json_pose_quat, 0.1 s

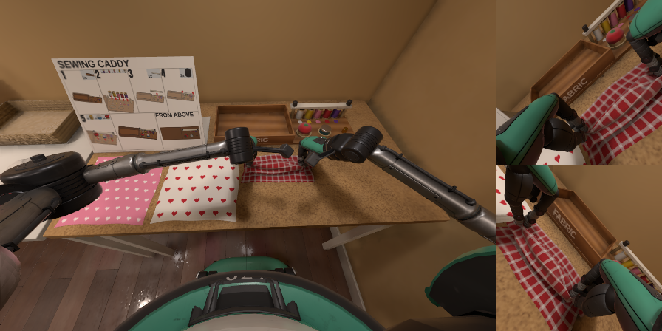R 446 -203 835, 0 0 -100, 94 34 0, 0, tips 12 40 124, 23 48 125, 2 49 126, -9 40 57, -21 41 51. L 452 -21 843, 0 0 -100, -99 13 0, 0, tips 13 -37 125, 21 -48 125, 6 -49 126, -10 -42 56, -22 -41 51. Base. Camera 127 -3 1293, 57 -2 -82, -4 -100 0
{"right": {"position": [0.446, -0.203, 0.835], "rotation": [0.000, 0.575, 0.818, 0.000], "gripper": 0.000, "thumb": [0.012, 0.040, 0.124], "index": [0.023, 0.048, 0.125], "middle": [0.002, 0.049, 0.126], "ring": [-0.009, 0.040, 0.057], "little": [-0.021, 0.041, 0.051]}, "left": {"position": [0.452, -0.021, 0.843], "rotation": [0.001, -0.661, 0.750, 0.002], "gripper": 0.000, "thumb": [0.013, -0.037, 0.125], "index": [0.021, -0.048, 0.125], "middle": [0.006, -0.049, 0.126], "ring": [-0.010, -0.042, 0.056], "little": [-0.022, -0.041, 0.051]}, "base": [0.000, 0.000, 0.000]}

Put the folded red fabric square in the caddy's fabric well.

{"right": {"position": [0.447, -0.204, 0.849], "thumb": [0.018, 0.063, 0.115], "index": [0.020, 0.037, 0.120], "middle": [0.005, 0.037, 0.119], "ring": [-0.010, 0.041, 0.056]}, "left": {"position": [0.453, -0.020, 0.856], "rotation": [0.003, -0.661, 0.750, -0.001], "thumb": [0.018, -0.064, 0.115], "index": [0.020, -0.036, 0.119], "middle": [0.005, -0.036, 0.119], "ring": [-0.010, -0.043, 0.056], "little": [-0.021, -0.042, 0.051]}}
